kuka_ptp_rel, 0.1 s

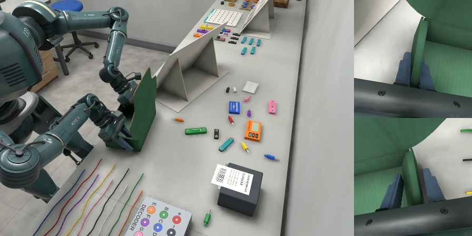R joints 73 24 -98 111 32 -83 94, 476 -40 832, 61 1 -79, 1 -100 0, 34. L joints 80 46 -110 123 28 -71 95, 462 165 823, 62 0 -78, 0 -100 -1, 9. Torso joints 356. Base. Camera 780 -634 1558, -16 72 -68, 98 22 0

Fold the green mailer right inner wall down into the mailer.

R: PTP_REL {A1 -0.19, A2 -0.09, A3 -0.67, A4 0.66, A5 -2.53, A6 -0.64, A7 1.05}
R: GRIP(8.2)
L: PTP_REL {A1 -0.01, A2 0.04, A3 0.00, A4 -0.01, A5 0.00, A6 0.07, A7 -0.02}
L: GRIP(6.6)
